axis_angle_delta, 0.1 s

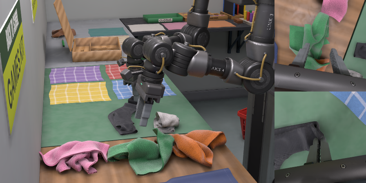R 396 -137 836, -6 -5 -100, -70 -71 8, 4. L 466 266 927, 25 1 -97, 4 -100 0, 48. Base. Camera 705 1404 1437, -18 -92 -34, -98 20 -1

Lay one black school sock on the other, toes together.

right position: 0.6 0.6 0.5; rotation: -0.73 0.68 0.00 3.9; gripper: 0.2
left position: 0.0 0.0 0.0
base: 0.0 0.0 0.0
